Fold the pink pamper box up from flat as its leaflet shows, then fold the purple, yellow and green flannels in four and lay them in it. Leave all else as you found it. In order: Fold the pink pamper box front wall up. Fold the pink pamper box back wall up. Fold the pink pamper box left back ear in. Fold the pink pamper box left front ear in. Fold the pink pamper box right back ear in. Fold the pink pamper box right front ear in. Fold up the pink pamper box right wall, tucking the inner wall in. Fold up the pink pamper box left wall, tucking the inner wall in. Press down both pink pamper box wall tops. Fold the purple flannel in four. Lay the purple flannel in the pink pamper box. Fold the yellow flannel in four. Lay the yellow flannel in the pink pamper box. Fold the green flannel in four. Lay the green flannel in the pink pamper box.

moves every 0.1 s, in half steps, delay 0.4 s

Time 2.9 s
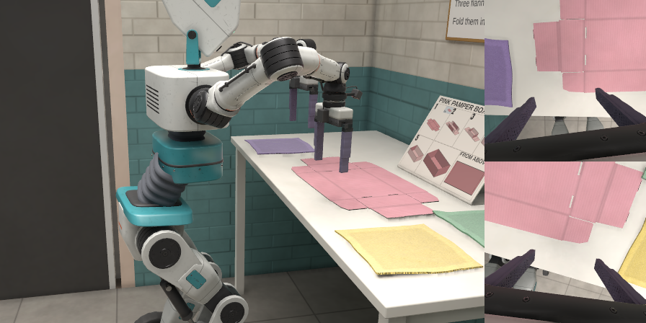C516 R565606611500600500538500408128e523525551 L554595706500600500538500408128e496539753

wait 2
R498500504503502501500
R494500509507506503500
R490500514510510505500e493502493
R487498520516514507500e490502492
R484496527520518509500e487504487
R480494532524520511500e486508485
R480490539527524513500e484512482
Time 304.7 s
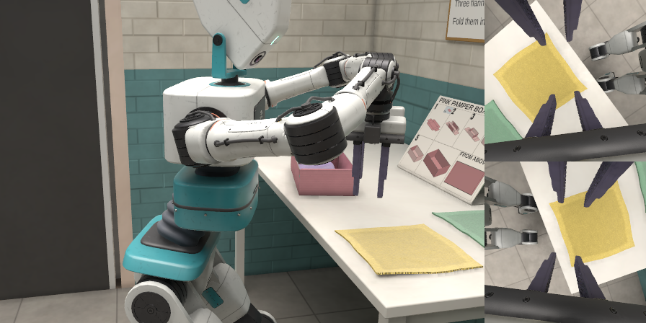C516 R573596523502600509598500478040e537547453 L580596553498600492403500522040e568539632

B505500560
B505500556
B504500552
B503500548
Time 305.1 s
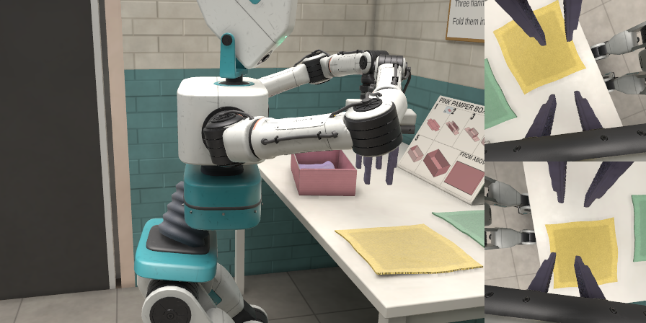C516 R583596545500600509600500499040e562547469 L583596576500600491400500501040e554539650

B503500543
B503500538
B503500533
R501500497 B502500528
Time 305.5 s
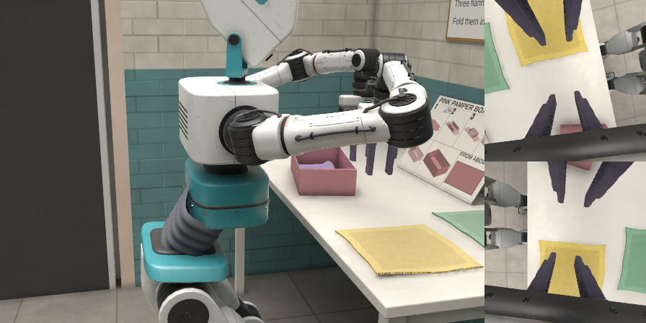C516 R587596562499600509599500516040e578547484 L582596593501600492401500485040e541539662

L501500497 B502500523
B502500517
B501500512
B500500506
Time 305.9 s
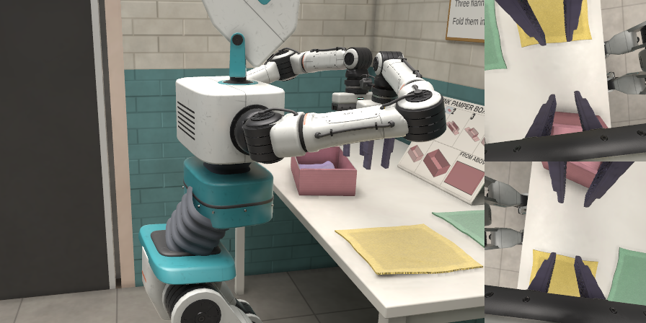C516 R588596574498600508597500526040e588547495 L580596604502600492403500475040e532539668

hold
hold
hold
hold
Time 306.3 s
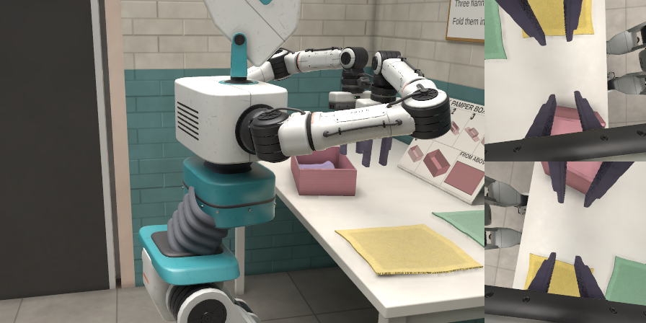C516 R588596578497600508595500530040e591547499 L579596608502600492404500471040e529539670

B500500499
B501500491
B504500475
B506500458
R502500496 L502500496 B508500446
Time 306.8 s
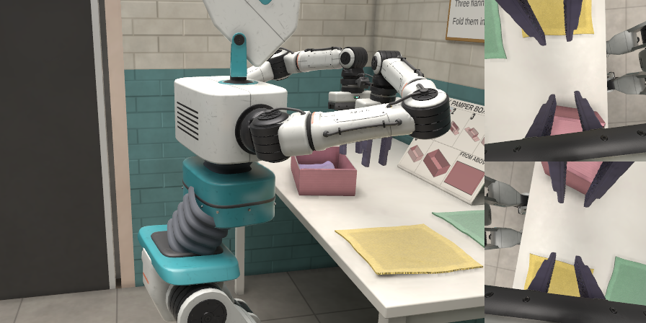C516 R588596578497600508595500530040e591547499 L579596608502600492404500471040e529539670

L501500497 B508499442
B508499447
B506500459
R499500503 B503500476
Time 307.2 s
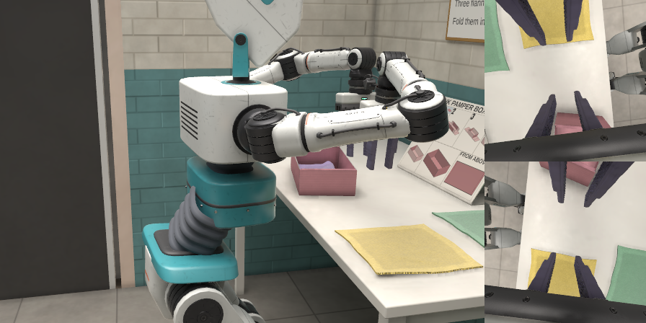C516 R590596569498600509598500521040e587547492 L584596599502600492402500480040e537539667

hold
R499500503 L499500503
L499500503
hold
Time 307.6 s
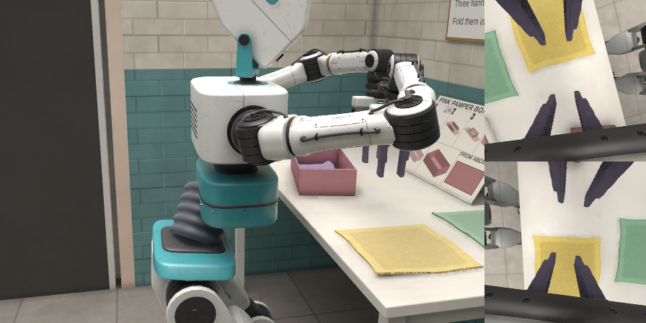C516 R592596553500600509600500506040e575547476 L590596584500600492400500495040e557539656

hold
R507510477497498499500 L501510487502498499503
R512522452497494499503 L504522476503494501504
R516530436497494499500 L505530466504492502500
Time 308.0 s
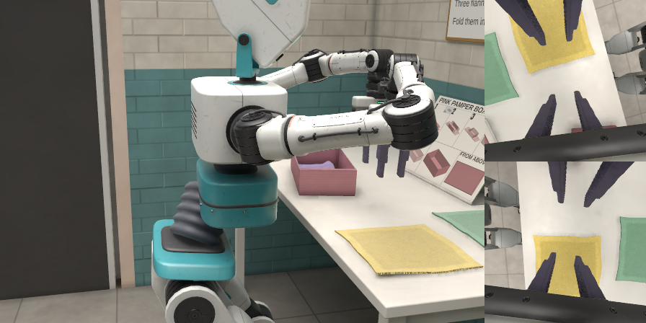C516 R592596553500600509600500506040e576547476 L590596584500600492400500495040e557539657

R517532430497494499505 L504532462504494500505
R518534427496494500500 L505534459504494500500
R519536422496494500500 L507536458503494501500
R523538420494494499500e460514452 L507538458503494501500
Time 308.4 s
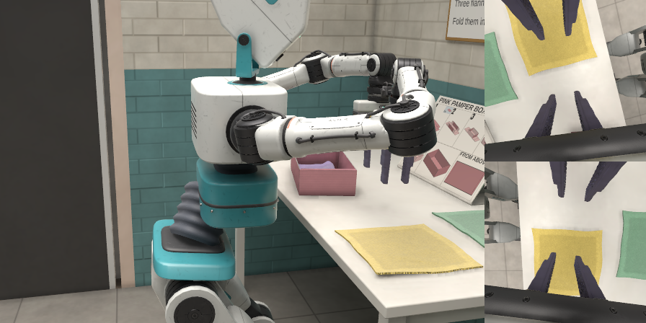C516 R594599546500600507600500509040e574549473 L591599581500600493400500492044e558540654

R521536421494494499503e462514458 L506538456502494499504
R520534423494494499500e466520465 L505534459503494498500
R518534427496494500500e464514466 L505532464504492500500
R516530436497494499500e470508474 L505528466503492501500
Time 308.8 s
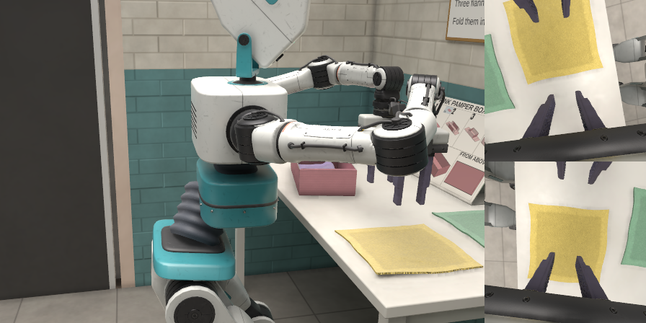C516 R599608527499600504599500514045e565555459 L592608571500600497401499487045e562543642

R515522448496494498500e476508480 L504524472503494501500
R507514470e490510492 L502514485
R504504491497500499503e500502500
L500500500
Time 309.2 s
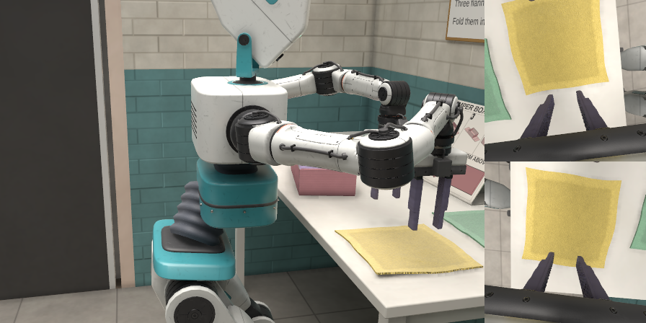C516 R603615513499600502598500518048e559558453 L593614563500600499402500482049e564546634

hold
hold
hold
hold
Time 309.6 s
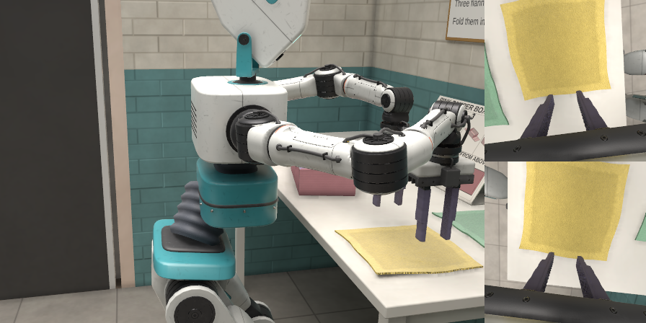C516 R604617508500600500598500520048e556559451 L594617560500600500402500480049e564547629

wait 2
R498524497 L501524497500500500503
R497548495 L500548493
R498558497 L499558494e504526495
R500556500 L501554497e502518496
